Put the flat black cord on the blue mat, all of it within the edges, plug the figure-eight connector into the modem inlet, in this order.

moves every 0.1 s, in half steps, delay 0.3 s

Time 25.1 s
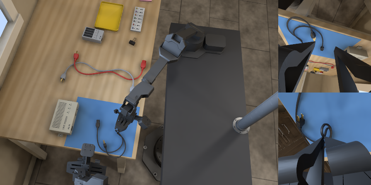C565 R501803336475590464535543583002 L470784301502581559400501502036

R485474513497488512500
R486472509495492511500
R485468503494494509500
R485464501
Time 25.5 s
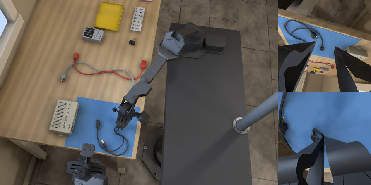C565 R501811343477592469523536590002 L470784301502581559400501502036

R485464501492498506500
R485466501492498506500
hold
hold
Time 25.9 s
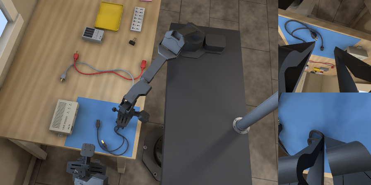C565 R500813344476592469519536591002 L470784301502581559400501502036

R483464504495502505500
R484460509
R483456519495500505500
R483450531495498505500
R482448545495492505500
